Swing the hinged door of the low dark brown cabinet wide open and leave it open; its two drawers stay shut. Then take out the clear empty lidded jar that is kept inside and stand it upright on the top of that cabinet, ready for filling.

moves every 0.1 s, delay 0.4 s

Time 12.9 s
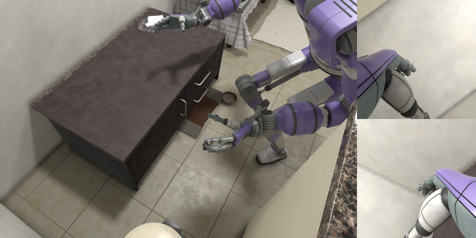C555 R491660484472483406404502529096t515488623i521606624m504606625r487607622e592640540 L526666358402490519518515597096t515512623i521394624m504394625r487393622e648662377

hold
R500501499501500501500t500506501i500494501m500494500r500494500
R501502499502499501500t500511501i500489501m500488500r500488500
R503505497505497502500t500511501i500488501m500488500r500488500
R504508496508496504500t500512500i500488500m500488500r500488500
R505510494510495506500t500512500i500489500m500488500r500488500
R508513492513494508500t500512500i500489500m500488500r500488500
R509514491514493509500t500513500i500489500m500488500r500488500
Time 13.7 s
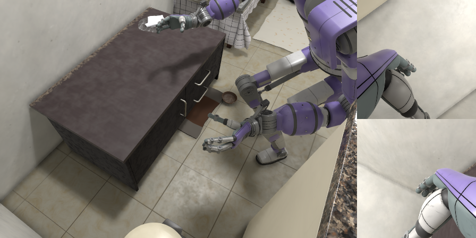C555 R492661483474486405404499527083t515498624i521595626m504596625r488596622e592639541 L526666358402490519518516597096t515512623i521394624m504394625r487393622e648662377

R509515490515493509500t500504500i500498500m500499500r500495500
R508515490515493509500t501516498i500492499m500496499r500496500
R509516490516493509500t500501500i500496500m500496500r500497500
R509515490516492509500t500502500m500495500
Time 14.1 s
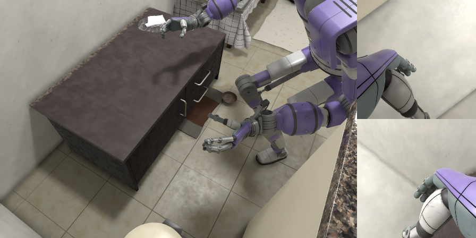C555 R495667480483501401403484517055t515512624i521581626m504582625r488582622e589639541 L526666358402490519518516597096t515512623i521394624m504394625r487393622e648662377

R509515489516492508500t500501500i500498500m500499500
R509515489515493508500t501516497i500492498m500497499r500499500
R509514490515493509500t500499500i500499500m500499500
R510515489516492509500t499496501i500502501
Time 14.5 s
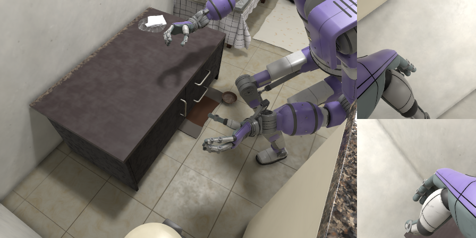C555 R500675475492522403405468501043t515519624i521576625m504577625r488577622e586638542 L526666358402490519518515597096t515512623i521394624m504394625r487393622e648662377

R510515489516492509500i500505501
R510516489516492509500i500502500
R509515489516493509500
R509516488515493509500t500499500
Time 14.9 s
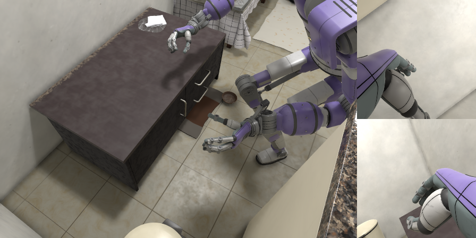C555 R504682471498543410411458482037t515522624i521573625m504576625r488576622e583636543 L526666358402490519518516597096t515512623i521394624m504394625r487393622e648662377

R510517488515492509500
R509519489515492509500
R508520489516492510500
R508521488515491509500
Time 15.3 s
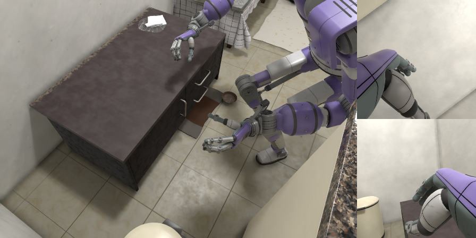C555 R508690467500563422420453462042t515519625i521575625m504576625r488576622e581635544 L526666358402490519518515597096t515512623i521394624m504394625r487393622e648662377

R508522488515491509500
R508523489515492509500
R508523489515492509500
R508522489515491509500
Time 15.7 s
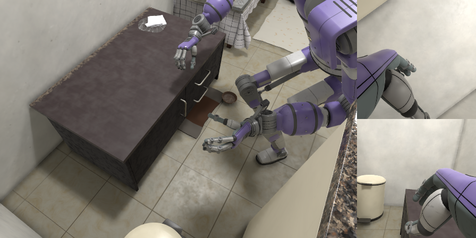C555 R512699462499579438433454442042t515518625i521575625m504576625r488576622e577634543 L526666358402490519518516597096t515512623i521394624m504394625r487393622e648662377

R508523488514491509500
R509524488514492509500
R509525489514492509500
R509528490515492509500
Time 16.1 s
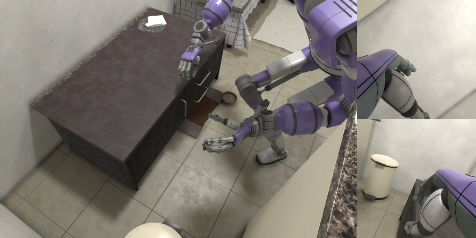C555 R515710458494590457448460424042t515518625i521575625m504576625r488576622e571635542 L526666358402490519518515597096t515512623i521394624m504394625r487393622e648662377

R510532492515493509500
R512535493515493510500e470505480
R513539494515493511500e478513477
R513542494515494512500e486520474
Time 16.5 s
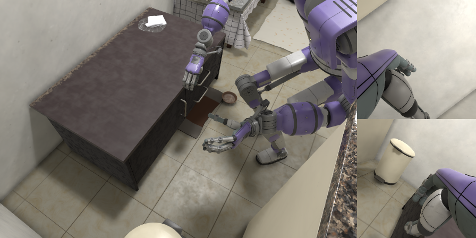C555 R519721453485596476463471412042t515518625i521575625m504576625r488576622e559635538 L526666358402490519518515597096t515512623i521394624m504394625r487393622e648662377

R513542495514494511500e493524472
R513541494514494511500
R512540494514495511500
R511536495513496510500
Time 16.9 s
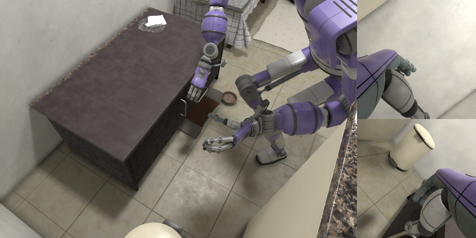C555 R523738451469595495475486404042t515518625i521575625m504576625r488576622e550640528 L526666358402490519518515597096t515512623i521394624m504394625r487393622e648662377

R510530496511496508500
R507522497508497506500
R505515498505498504500
R502508499503499502500e500505491
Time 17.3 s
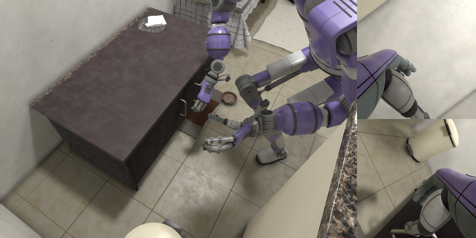C555 R527755450454588510484503401042t515518625i521575625m504576625r488576622e551652515 L526666358402490519518515597096t515512623i521394624m504394625r487393622e648662377

R501504499
hold
R501500500
hold
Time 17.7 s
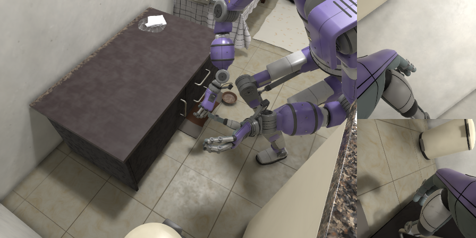C555 R529762449448584516487511401042t515518625i521575625m504576625r488576622e553657508 L526666358402490519518515597096t515512623i521394624m504394625r487393622e648662377

R498500501t500501500r500497500
R494502502t501508499i500496500m500498500
R488503504t500503500i500498500
R482505506t500506499i500497500
R477506508t501513497i500493498m500495499
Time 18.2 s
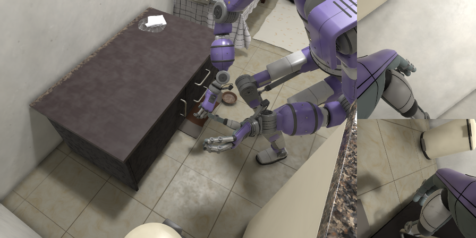C555 R529762449448584516487511401042t515518625i521575625m504576625r488576622e553657508 L526666358402490519518516597096t515512623i521394624m504394625r487393622e648662377

R472506508t500498500i500499500m500498500
R474505508t500501501i500496500m500496500r500495500
R478504507t499498502i500499501m500496501e494499494
R484502505i500497500r500495500e494499495
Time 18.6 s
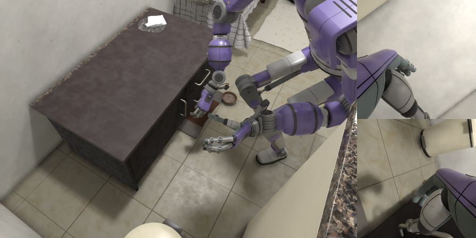C555 R521764451448584516487511401031t515526623i521571625m504573625r488573622e552657507 L526666358402490519518516597096t515512623i521394624m504394625r487393622e648662377

R489500503t500504500i500496500m500495500r500495500
R494500502t500505500i500496500m500495500r500495500
R497500501t500505500m500495500r500495500
Rt500504500i500496500m500495500r500495500
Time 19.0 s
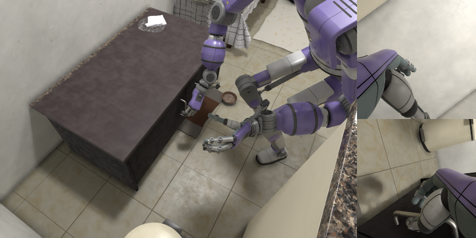C555 R512766454448584516487511401026t515527625i521568625m504568626r488569622e550656505 L526666358402490519518516597096t515512623i521394624m504394625r487393622e648662377

Rt500505500i500496500m500495500r500495500
Rt500505500i500496500m500495500r500494500
Rt500505500i500496500m500495500r500494500
Rt500500499i500496500m500494500r500494500
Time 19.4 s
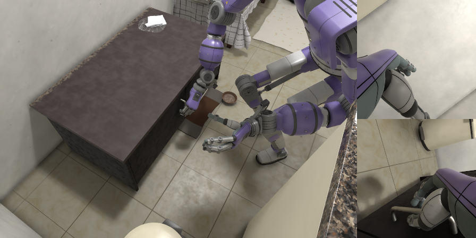C555 R510766455448584516487511401015t515532625i521563625m504562626r488563622e549656504 L526666358402490519518515597096t515512623i521394624m504394625r487393622e648662377

Rt500499499i500496500m500494499r500494500
Ri500501500m500494500
Rt501516495i500494497m500498498
Rt503529489i499486494m500496497
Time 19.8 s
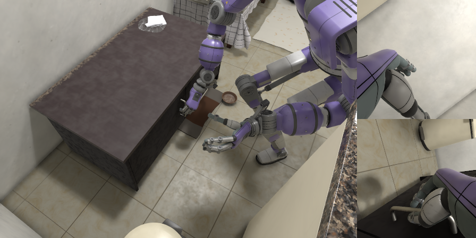C555 R510766455448584516487511401007t515535625i521559625m504556626r488555622e549656504 L526666358402490519518515597096t515512623i521394624m504394625r487393622e648662377

Rt505538482i499480491m501493495 L500500501499501499500t500495501i500505501m500506500r500506500
R501500498t505535482i499479491 L499501502498501498500t500489501i500511501m500511500r500511500
R503500495i497478490 L499503503496503497500t500489501i500512501m500512500r500512500
R507500493m500495497 L498504505494505495500t500488500i500512500m500512500r500512500
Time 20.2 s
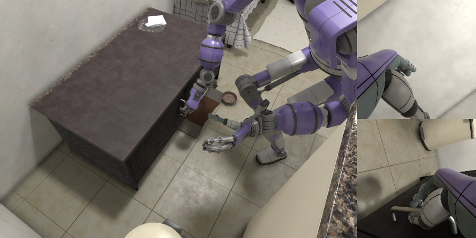C555 R510766455448584516487511401001t515538624i521558625m504551624r488551622e549656505 L526666358402490519518516597096t515512623i521394624m504394625r487393622e648662377

R511500488500502499500i501477489 L497505507491506492500t500488500i500511500m500512500r500512500
R517501484501504498500i497478490 L496506509489507491500t500488500i500511500m500512500r500512500
R520500481502506497500 L496506511487509490500t500487500i500511500m500512500r500512500
R520500479502507496500 L496506511487509489500t500489500i500512500m500512500r500512500
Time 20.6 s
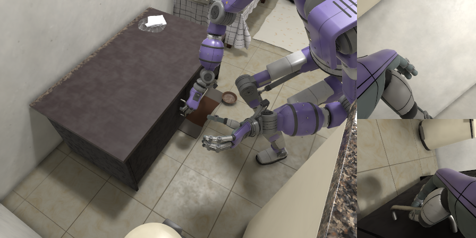C555 R511765455447583517486511402000t515539624i523558625m505549623r488551622e550656505 L526667360403496524523520595077t515500624i521408626m504407625r488406622e649661376

R521500477502508496500m500497498 L495507511488509489500t500490500i500512500m500512500r500512500
R521500476503509496500e499506482 L495507511488509489500t500491500i500513500m500512500r500512500
R521500475503509496500e500506479 L495507511487509489500t500491500i500506500m500507500r500507500
R520500475503508496500 L495506511487508490500t500491500i500506500m500505500r500505500
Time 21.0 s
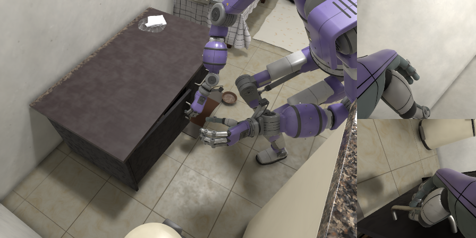C555 R519766448453585522479513403000t515539624i522558625m505549623r488551622e550658502 L524670365408516534538532587048t515485624i521422626m504422625r488421622e650661375

R520500474503508496500 L495506511488509490500t500498499i500504499r500503500
R519500474503508496500 L495507511488509489500t501487496i500511497m500506498
R517500476502507497500t502518492i498488495m500499499 L495507512488508489500t500500499i500501500m500501500
R515500478502506497500t499500500i500499500m500500501 L495506512487508489500t501490498i500504499m500503499e490505500
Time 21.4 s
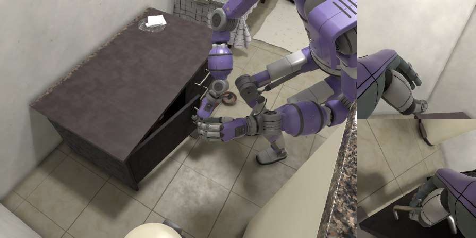C555 R529765439462587530468518407000t515540624i522558625m505549623r488551622e551661495 L522674370417537541554540574026t515474625i521433626m504433625r488432622e648662381

R511501483502505497500t500499500i500501500m500501500r500501500 L495506512487509489500t499505502i500495501m500499501e491504487
R507501489502504498500t500498500i501501500m500502500r500502500 L494507512488509490500t500500501i500501500m500501500e490504484
R504501495i500502500m500503500r500503500 L495507512489509490500t500493498i500504499m500503499e489504485
R502500498t500498499m500504500r500504500 L496506510490507491500t500502501i500498501m500499500e490504484
